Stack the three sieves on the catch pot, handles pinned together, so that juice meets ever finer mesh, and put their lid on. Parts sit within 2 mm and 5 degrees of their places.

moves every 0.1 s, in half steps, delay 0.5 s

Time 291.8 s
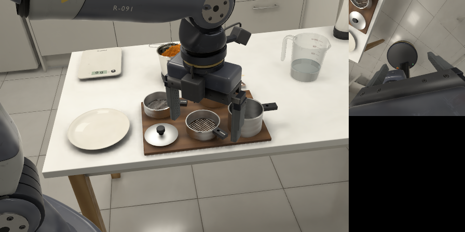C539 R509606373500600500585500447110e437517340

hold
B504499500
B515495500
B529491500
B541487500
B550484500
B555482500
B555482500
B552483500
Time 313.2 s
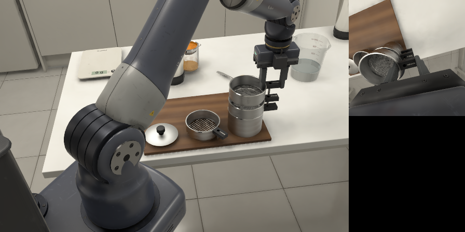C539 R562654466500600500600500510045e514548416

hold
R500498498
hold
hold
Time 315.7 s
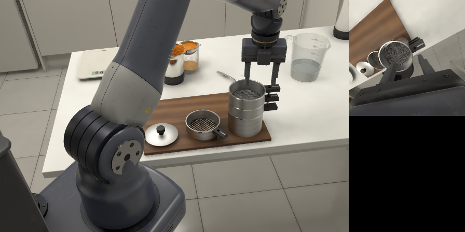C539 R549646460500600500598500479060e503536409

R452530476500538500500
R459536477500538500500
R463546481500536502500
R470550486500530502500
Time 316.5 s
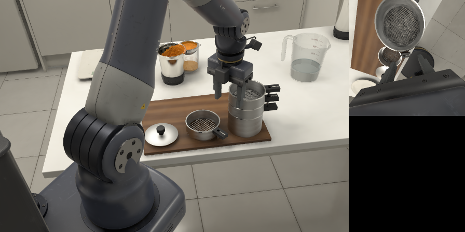C539 R528654450501600500574500433060e495531406

R498538498
R500528498
R500518498
R500510498
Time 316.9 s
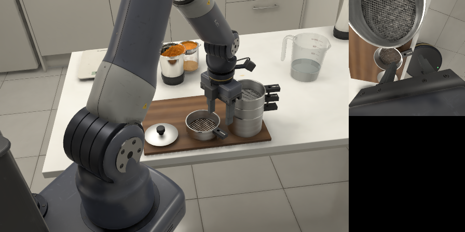C539 R523667447500600500562500422060e499537413

hold
R500500500
hold
hold
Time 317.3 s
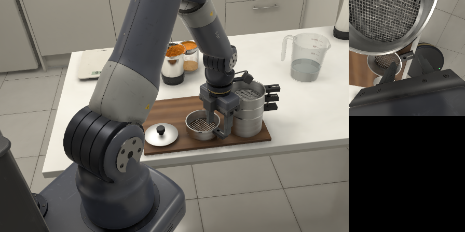C539 R522675447500600500562500422060e501540416

R500500498
R502504500502496500500
R504508501502494500500
R506508501500494500500
R504508501500494500496
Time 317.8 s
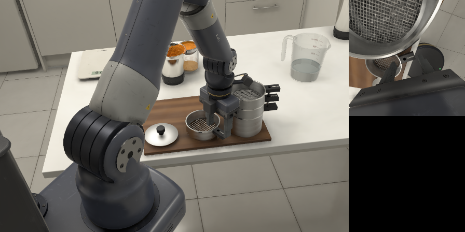C539 R522676447500600500562500422060e502541417

R502510500
R500510500
R500510498
R500510498
R500510498
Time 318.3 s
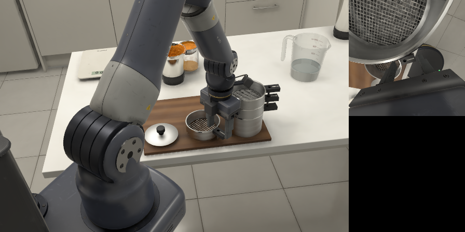C539 R523678448500600500565500424060e503543418

R500510500
R500508500
hold
R500500498
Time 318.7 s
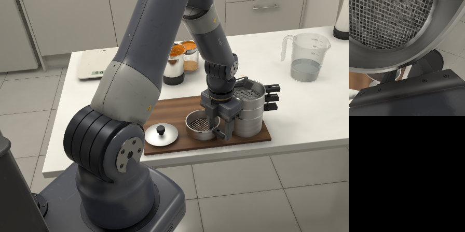C539 R523680448500600500566500425056e504545420

hold
hold
hold
hold
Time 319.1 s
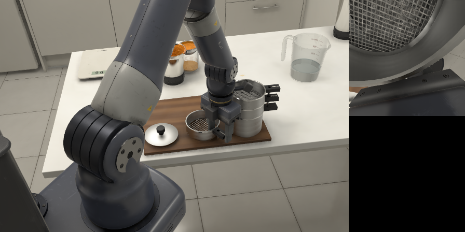C539 R523682448500600500566500425056e505546421

R502498500
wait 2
R500500498
hold
R500500498500500500460
R500498498500500500460
R500498498500500500460
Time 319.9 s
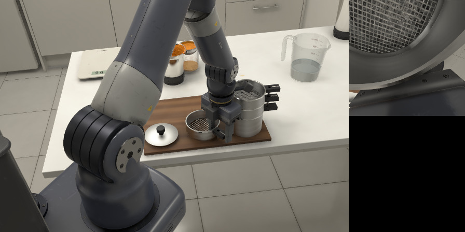C539 R524682448500600500566500425056e505546421

R500498498500500500460
R500498498500500500490
R500488498500500500490
R498474498500498500490
R495458497500486500500
R495446497500472500500
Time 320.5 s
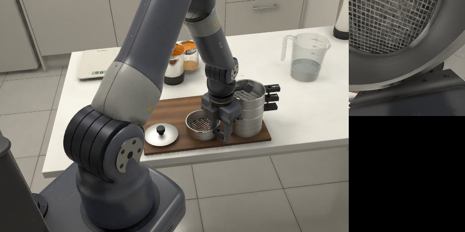C539 R524682448500600500566500425045e505546421

R497432496500464500500
R501422496500462500500
R506418499500462500500
R512420502500462500500
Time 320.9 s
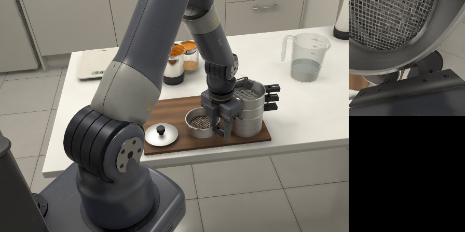C539 R523677448500600500569500428045e503542418

R521422507500462502500
R532426512500462502500
R545438518500462500500
R556452525500462500500
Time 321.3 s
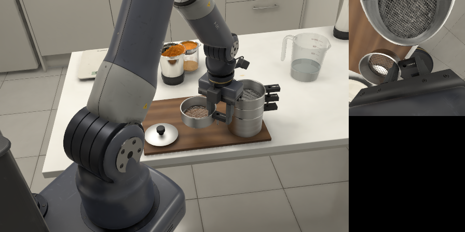C539 R524662448501600500586500450045e496533409

R565468529500462500500
R571482533500462500500
R573492534500468500500
R573498534500476500500
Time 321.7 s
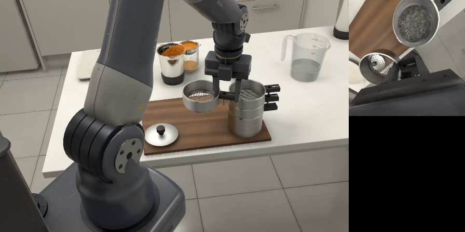C539 R529648450500600500596500473045e493529403

R567500533500486498500
R560498528
R550500523
R539502517502500500500
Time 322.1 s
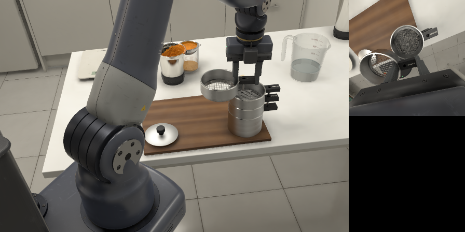C539 R545641458499600500600501504045e500534406

R524504511
R513506504
R504506501
hold
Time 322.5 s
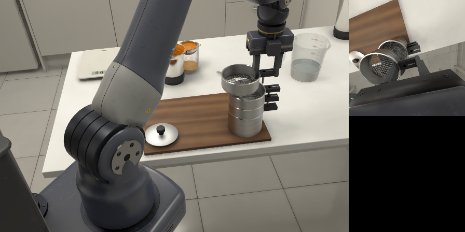C539 R557641464500600500599500510045e506539410

hold
R498498498
hold
hold
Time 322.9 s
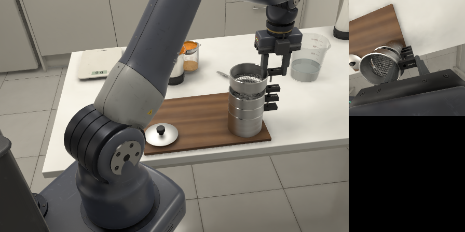C539 R562643466500600500599500510045e511544413

R500500498
R500506498
R498510498
R498510498
R498508498
R499508496
R499510496
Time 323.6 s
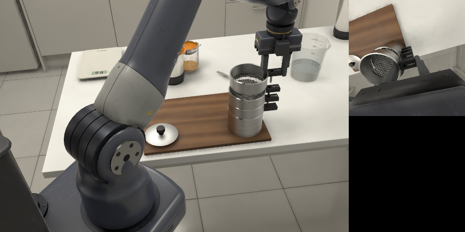C539 R562644466500600500599500510045e511544413

R498510498
R498508498
hold
hold
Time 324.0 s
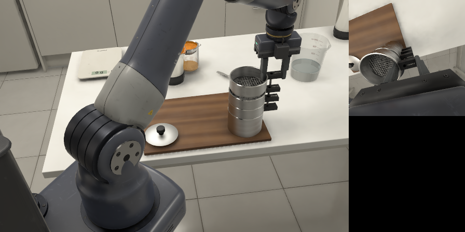C539 R562646466500600500599500510045e511545413

hold
hold
hold
hold
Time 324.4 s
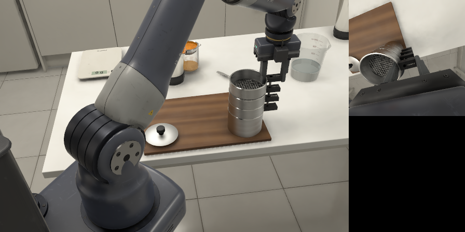C539 R562648466500600500599500510045e512546414

hold
R500498498500500500515
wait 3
R498490498
R498476498
R496458499
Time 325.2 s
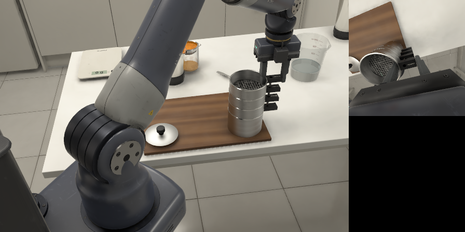C539 R562648466500600500599500510051e512545414

R488440498
R463438495500500500484
R428454490
R403478487
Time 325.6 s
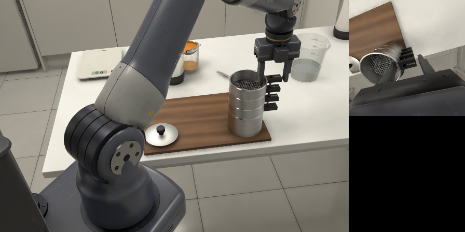C539 R562648466500600500599500510060e512545414

R393498488
R393514488
R393522486
R395528486
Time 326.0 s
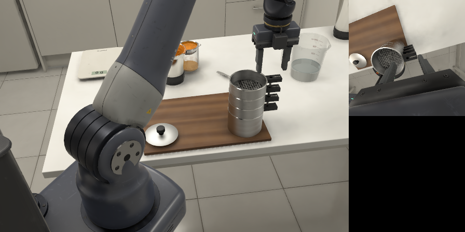C539 R556636466500600500599500510052e504537409

R397532488
R399538488
R402540489
R402546489
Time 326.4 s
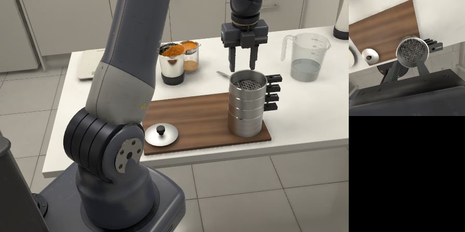C539 R533637463501600500599499510044e492530405

R406550489
R410558488
R416564489
R428570492
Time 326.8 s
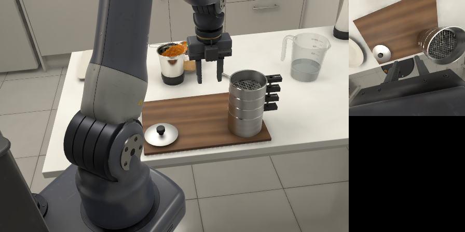C539 R511644460501600500599499510044e483527406

R444574491
R461570493
R477560495
R490544497
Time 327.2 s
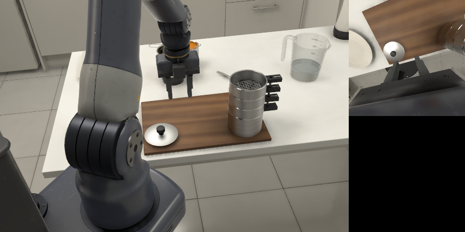C539 R493654459501600500600499510044e478529410

R496530499
R500516500
hold
hold
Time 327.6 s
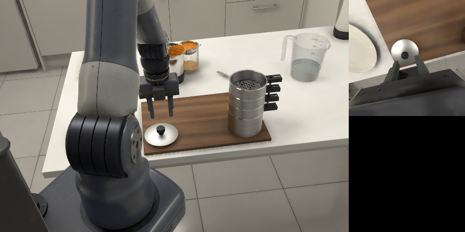C539 R480670457500600500599500510044e475535421

R500498498
hold
R500502498500500500492
R502506498
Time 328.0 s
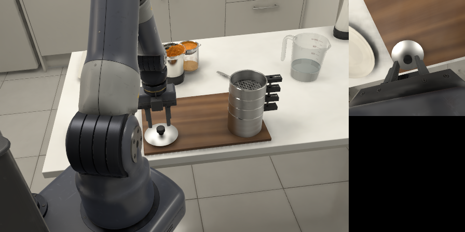C539 R479678457500600500600500510044e475540427

R502510498
R502510498
R502510498
R502510498
R502510498
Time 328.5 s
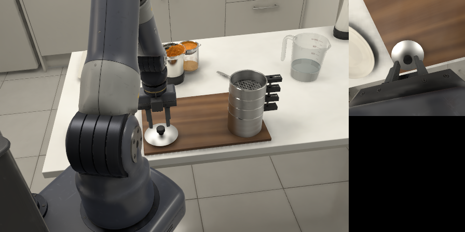C539 R479678457500600500600500510036e475541427

R502510498
R502510498
R502510498
R502510498
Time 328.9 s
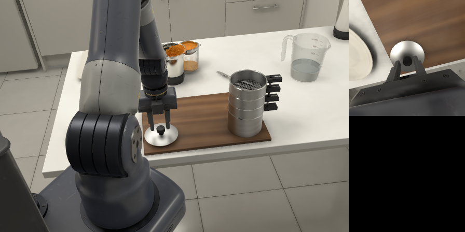C539 R479681457500600500599500510036e475542429

hold
hold
R500498498500500500464
hold
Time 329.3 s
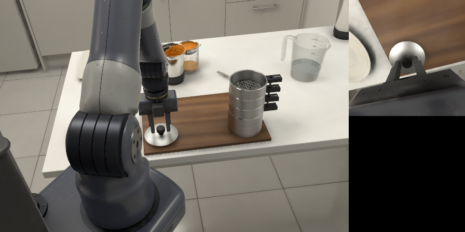C539 R479683457500600500600500510036e476544431

hold
R502500498
hold
R502490498
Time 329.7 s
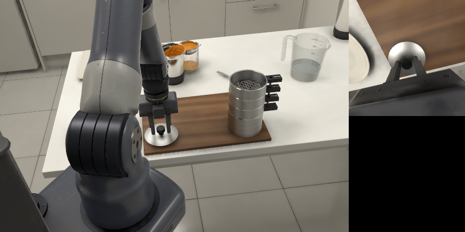C539 R479684457500600500600500510035e476545432

R502476498
R502456498
R504438499
R510420501
R518406500
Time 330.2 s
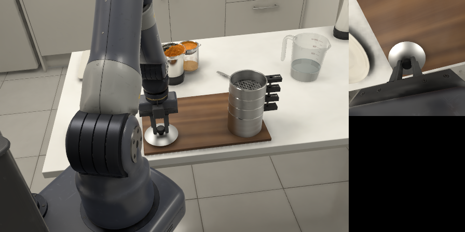C539 R479684456500600500599500510024e476544431

R530402500
R543404502
R557414506
R570422507
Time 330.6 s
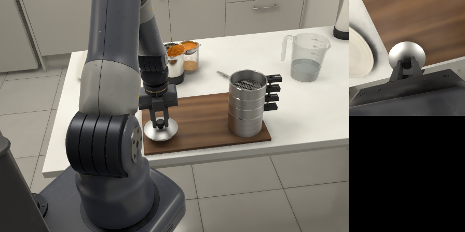C539 R480675457500600500599500510024e475539425

R580434507
R588446508
R594460509
R598470511
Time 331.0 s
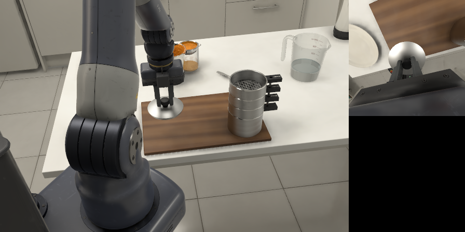C539 R486655457500600500599500510024e475528409

R603476512
R602478510
R598482509
R590486508
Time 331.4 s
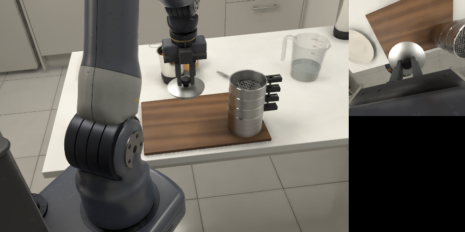C539 R503640459500600500599500510024e480525401

R576492508
R561502506
R539510503
R520512501
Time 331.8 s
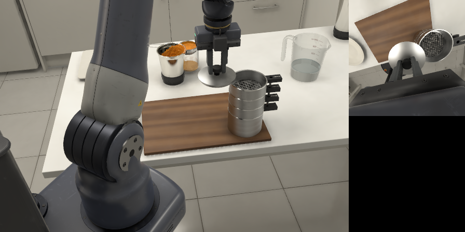C539 R524635462500600500599500510024e488528403

R508510499
R502508500
R498504498
hold
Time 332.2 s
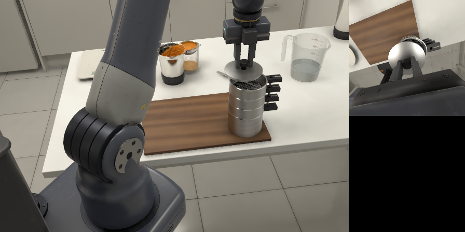C539 R542634464500600500599500510024e498533407

hold
hold
hold
hold
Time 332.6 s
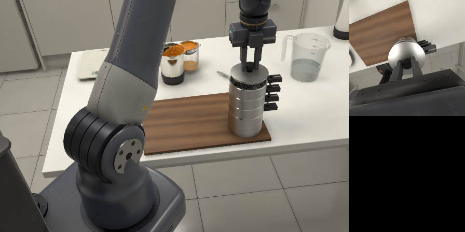C539 R544636464500600500599500510024e499534408

R500504498
R500508498
R500510498
R500510498
R498510498
R498510498
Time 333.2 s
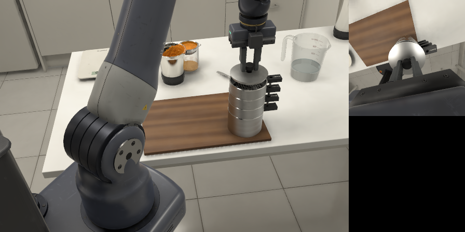C539 R544637464500600500599500510024e499534408

R500510498
R500510498
R500508498
hold
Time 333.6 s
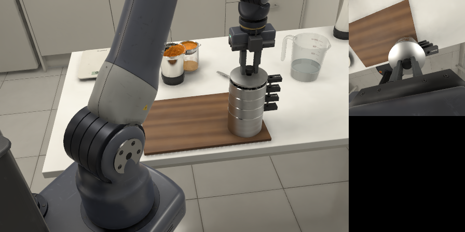C539 R544639464500600500599500510024e500535409

hold
hold
hold
hold
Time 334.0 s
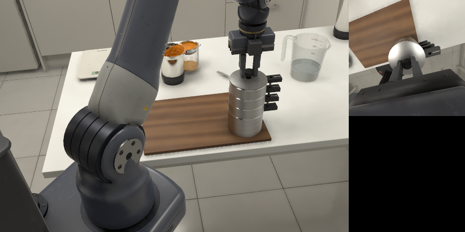C539 R544642464500600500599500510024e500536410

hold
hold
R500498498500500500520
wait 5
R500494498500500500540
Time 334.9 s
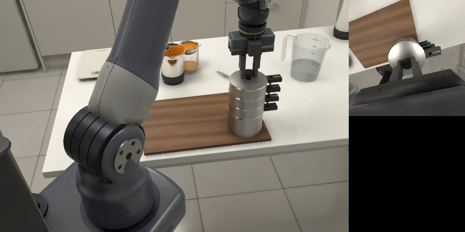C539 R544642464500600500599500510028e500536410

R500482498500500500540
R498466498502500500540
R497448496502500500540
R492436489500500500539
